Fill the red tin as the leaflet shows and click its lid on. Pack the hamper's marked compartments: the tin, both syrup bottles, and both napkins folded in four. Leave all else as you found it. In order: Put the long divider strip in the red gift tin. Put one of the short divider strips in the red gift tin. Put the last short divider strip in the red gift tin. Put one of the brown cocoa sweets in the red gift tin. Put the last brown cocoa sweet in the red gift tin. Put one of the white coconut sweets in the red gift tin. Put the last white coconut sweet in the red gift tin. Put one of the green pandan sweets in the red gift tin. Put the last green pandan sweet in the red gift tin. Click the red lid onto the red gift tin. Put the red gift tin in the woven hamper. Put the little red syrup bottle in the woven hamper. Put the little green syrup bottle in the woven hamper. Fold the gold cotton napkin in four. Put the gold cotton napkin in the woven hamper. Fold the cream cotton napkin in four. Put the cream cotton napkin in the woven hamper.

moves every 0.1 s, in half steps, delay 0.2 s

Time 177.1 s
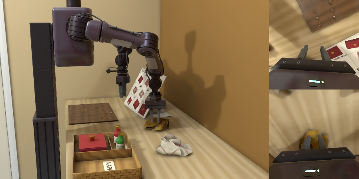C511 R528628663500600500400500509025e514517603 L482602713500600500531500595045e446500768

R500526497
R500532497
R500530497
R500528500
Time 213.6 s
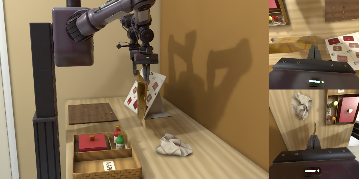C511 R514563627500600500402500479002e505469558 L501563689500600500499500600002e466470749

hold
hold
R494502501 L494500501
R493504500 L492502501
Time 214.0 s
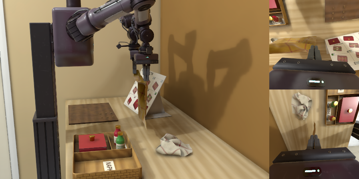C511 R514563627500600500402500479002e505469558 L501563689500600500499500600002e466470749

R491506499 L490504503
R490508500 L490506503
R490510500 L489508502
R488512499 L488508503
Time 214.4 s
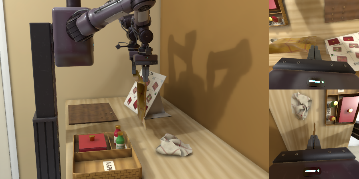C511 R513564627500600500402500479002e506470558 L499564689500600500499500600002e466470750

R487514501 L488510503
R487516501 L485512504
R487520501 L485516504
R489524502 L488518503
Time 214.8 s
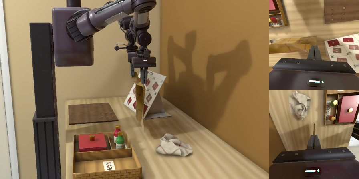C511 R511567628500600500402500479002e507471559 L497566690500600500499500600002e465471751

R493526503 L489520502
R498528503 L490522503
R498530503 L492524504
R498534503 L495528504
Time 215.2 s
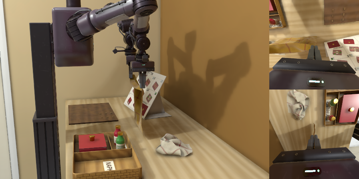C511 R509573628500600500402500479002e508474560 L495570691500600500499500600002e465474752

R507538505 L503534502e512514494
R518540506e512516521 L517540504e517514487
R539544508 L536546508
R555546512 L552548510
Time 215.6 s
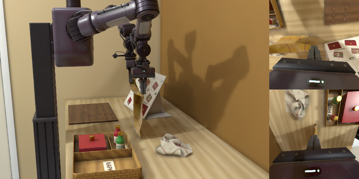C511 R511581629499600500402499479002e511478563 L495578692500600500499500600002e467477752

R560548513 L558550512
R560548513 L558550512
R558548512 L556550511
R558544512 L553546511
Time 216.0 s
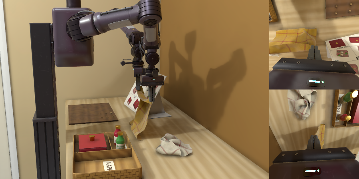C511 R525593632499600500402499479002e514485570 L509590695499600500499500600002e474484748

R553540511e511524540 L551542512e526522474
R549538510 L549540510e522530479
R543532509 L541534507e517538483
R537526507 L534528507e514534488
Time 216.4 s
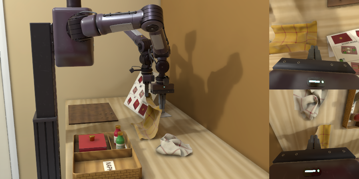C511 R537603635499600500402499479002e517490577 L521600697500600500499500600002e479490743

R530518507 L528520505e513524485
R523514506 L522516504e513514485
R516514502 L515516503e512514484
R515508503 L513510502
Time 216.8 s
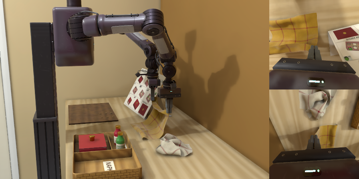C511 R544608636499600500402499479002e518494582 L528606699500600500499500600002e481496740

R513506502 L509508501
R509504501 L509506501
R506504502 L506504502
R504504501 L504502501
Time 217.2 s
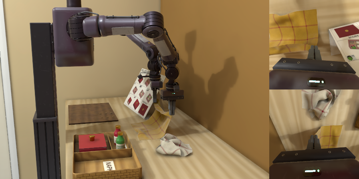C511 R548610637499600500402500479002e518495584 L530608699500600500499500600002e482497739

R503502500 L502502501
L500500500
L500500500
R498498499
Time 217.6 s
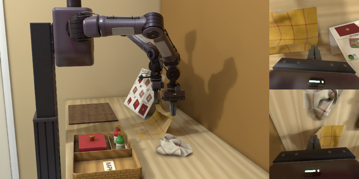C511 R549611637500600500402500479002e518496585 L532609700500600501499499600002e483498738

hold
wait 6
R496500499 L494498498
R492500497 L492498497
R488498496 L490498497
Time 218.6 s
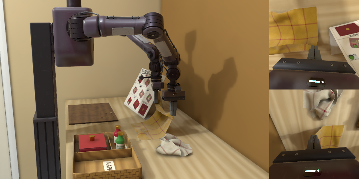C511 R549611637500600500402500479002e518496585 L532609700500600501499499600002e483498738

R488498496 L488498496
R485498497 L485500497
R482500494500502500500 L481502496
R477500494 L477502494
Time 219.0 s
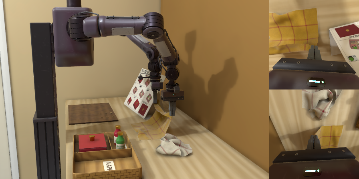C511 R547611637500600500402500479002e518496584 L530609699500600501499499600002e482498738

R471502492 L471502492
R465504490 L464506492
R458506490500502500500 L460508491
R451510490 L454512489e490526515
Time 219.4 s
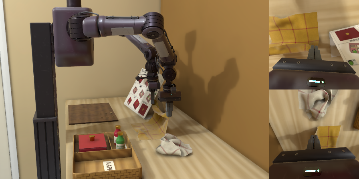C511 R543611636500600500402500480002e518496581 L526610698500600501499499600002e481498740

R445516488e498506489 L446518486e484528518
R439520486e497520483 L440524487e488522513
R438524487e497530480 L440526487
R437530485e495538479 L438530487e484532516
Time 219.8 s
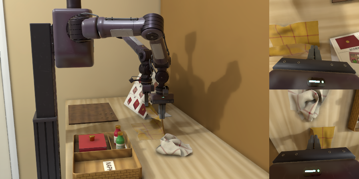C511 R533614633500600500402500481002e517497577 L516613696500600501499499600002e478502744

R442526485500502500500e492542477 L442526488e482536514
R449524488e493536483 L449526488
R457524489 L457524489
R466520493500502500500 L466520493
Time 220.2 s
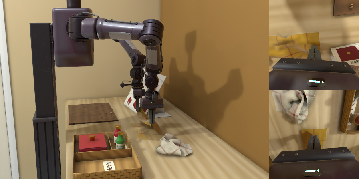C511 R520619631500600500402500482002e516505571 L503619693500600501499499600002e475508747

R475516494 L473518496
R481512496 L482514497
R482510497 L485512497
R487508498 L487508498
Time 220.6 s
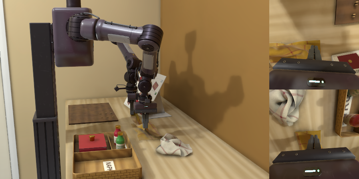C511 R512625629500600500401500483002e515510570 L495624691500600501499499600002e473513748

R491506499 L491506499
R494506498 L494504498
L496504499
R496502499 L496504499
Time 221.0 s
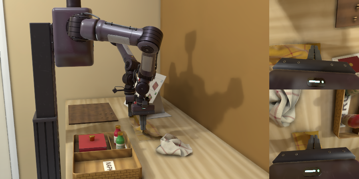C511 R509626629500600500401500483002e515511570 L493626691500600501499499600002e473514748

hold
hold
R498500499
hold
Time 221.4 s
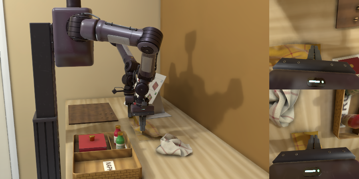C511 R509627629500600500401500483002e515511570 L493627691500600501499499600002e473514748

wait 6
R498502499 L498502499
R500506500 L500506500
R500510500 L500512500
R503516500 L502516501
R506522499 L504522501
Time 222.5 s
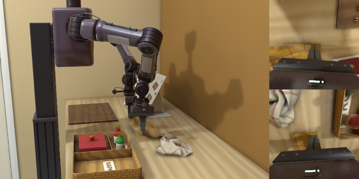C511 R509628629500600500401500483002e515512571 L493628691500600501499499600002e473515747

R506524502 L507524500
R509526501 L507526500
R510524503 L509524501e509508487
R510520503 L509520501
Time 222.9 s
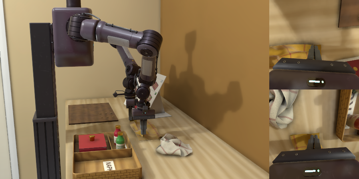C511 R511633629499600500401499483002e514516573 L494633691500600501499499600002e474518745

R509516501 L509514501
R507510500 L506508502
R503506500 L504504501
R500502500
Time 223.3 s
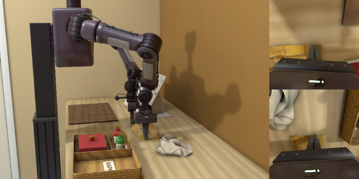C511 R513638629500600500401500483002e514518574 L496638692500600501499499600002e475519744

hold
hold
R498498499500500500510 L498500499500500500510
hold
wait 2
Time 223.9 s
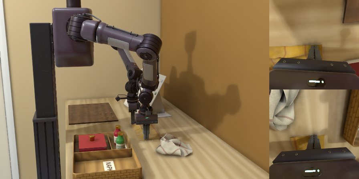C511 R514639629500600500401500483002e514518574 L497638692500600501499499600002e475520743

hold
hold
R497498500500500500512 L497498500500500500512
R494498501e501498508 L498498503
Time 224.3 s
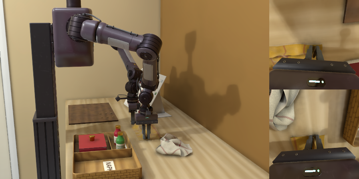C511 R514639629500600500401500483012e514518574 L497638692500600501499499600012e475520743

R491500499500500500512e503494507 L499498509500500500512
R488500496e500500503 L499498512
R485498497500500500510 L498498513500500500510
R485498497 L496498512
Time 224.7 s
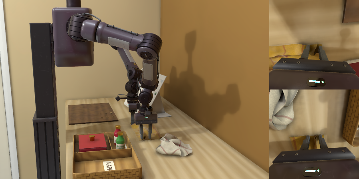C511 R513639629499600500401499483036e514517575 L497638693500600501499499600036e475519744

R483500496e494512491 L496500512
R485500497e494514488 L499500512
R488498496e494514491 L499500512
R492498497
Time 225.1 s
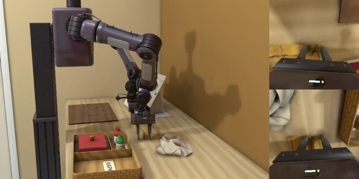C511 R510639629499600500401499483046e513519573 L497638696500600500499500600046e473519746

L498498503
hold
hold
hold
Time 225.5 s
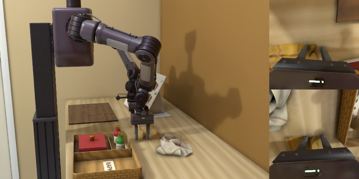C511 R509639628499600500401499483046e513520571 L497638697500600500499500600046e473518747

R497496500500500500496 L498500499500500500496
R497494500
R500492500 L498500496
R503492500 L497500493
R503494500 L499500492501500498496
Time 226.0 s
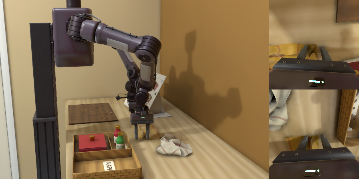C511 R508638629499600500401499483046e513520571 L497638697500600500499500600045e473518747

R503494500500500500496 L499500492
R503494500 L499500492500500500496
R501496498501500498496 L499500492
R501498498 L497498493500500500496
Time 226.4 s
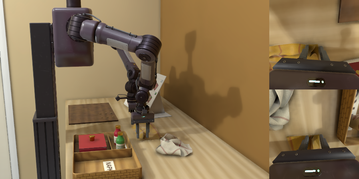C511 R509636629499600500401499483038e513519571 L497639695500600501499499600034e473519745

R503498500498500499496 L499498492
R503498500 L500498493498500499496
R503498500500500500496 L500498493
R503498500 L497498493500500500496
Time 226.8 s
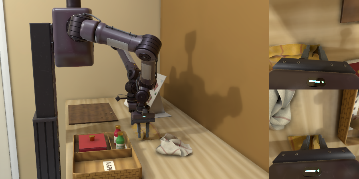C511 R510636629500600500401500483030e513519571 L497639694500600501499499600026e474520745

R503498500500500500496 L499500492
L499500494500500500496
R498500499500500500496
L497498500500500500496
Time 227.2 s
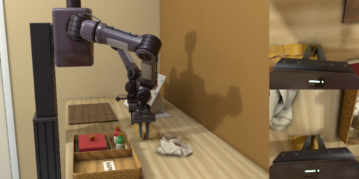C511 R511636629500600500401500483022e513519571 L497639692500600500499500600018e474520744

R497498500500500500496
L497498500500500500496
R498498499500500500496
R498500499 L500498500500500500497
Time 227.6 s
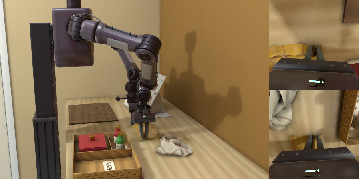C511 R511636629500600500401500483014e513519571 L497639693500600500499500600010e474520744

R498500499500500500497
L498500499501500498497
R498498499500500500497
L497500500500500500500
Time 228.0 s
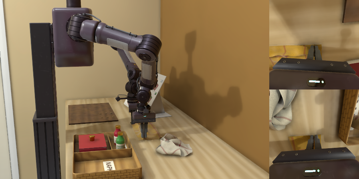C511 R511636629499600500401499483004e513519571 L497639693500600500499500600002e474520744

L497498500
R500496500 L498494499
R500492500 L498490499500500500505
R500488500501500498505 L500488500
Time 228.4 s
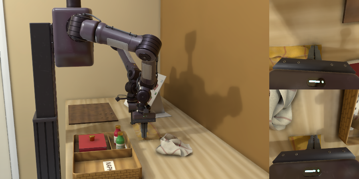C511 R511636629499600500401499483002e513519571 L497639693500600500499500600002e474520744

R500486500 L501486498
R502484501 L501482498
R502482501 L503478500e504484501
R506478502 L506472499e507478500
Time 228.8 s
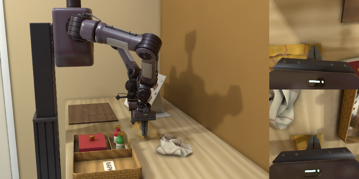C511 R512634629500600500401500483002e513518570 L497636692500600500499500600002e474519745

R510472503 L510466500
R512466504 L512462501
R517460504 L518454503
R525454506 L527444504
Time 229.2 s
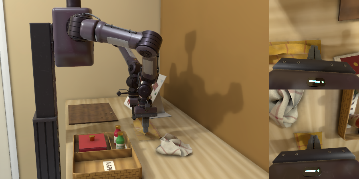C511 R514628629500600500401500483002e514515569 L499630693500600500499500600002e475515745

R534452507 L537440507
R541452507 L547440509
R547458509e508472516 L555446512e513468489
R555468512 L561456511e516474484
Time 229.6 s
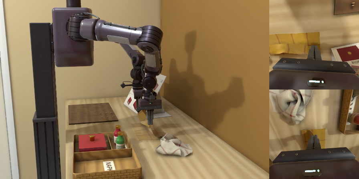C511 R520619631500600500401500483002e514510568 L506618694500600500499500600002e475509747

R557478514 L564468514e521484478
R555484512 L561478514e522488476
R551490512 L555484512
R542496510 L547492509
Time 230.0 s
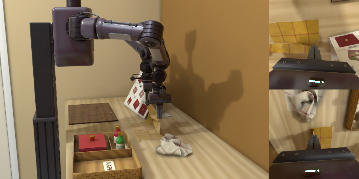C511 R532613633500600500401500483002e516504572 L520609697500600500499500600002e478503745

R531504508 L537502507
R524512505 L525508506
R519516504 L521510505
R515516503 L517512504
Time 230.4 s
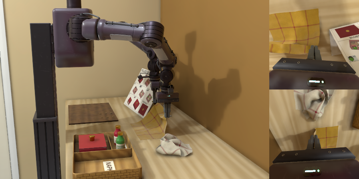C511 R542613636500600500401500483002e517505577 L531609699500600500499500600002e481503740

R510514503 L513512502
R507512500 L509512501
R504510501 L506510499
R503508500 L503506500
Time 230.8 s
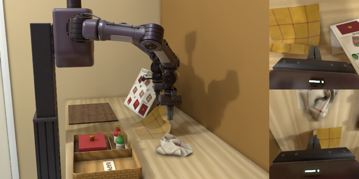C511 R545616636500600500401500483002e517507579 L535612700500600500499500600002e483504738

R502506501 L502504501
R500502500
hold
hold
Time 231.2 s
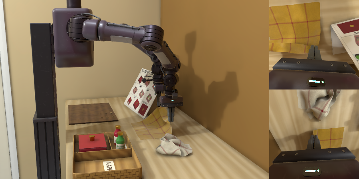C511 R546618637500600500401500483002e517509580 L536613700500600500499500600002e483506737

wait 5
R496496499 L494498498
R491496499 L490498497
R488496499 L487498498
R487496498e501494506 L486500500
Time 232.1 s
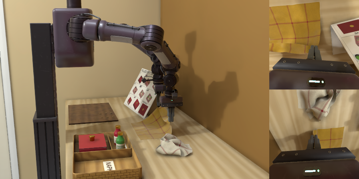C511 R546618637500600500401500483002e517509580 L535613700500600500499500600002e483506737

R482494497 L480500498
R478496496 L475500497
R473498496 L471500496
R469498495 L466500496
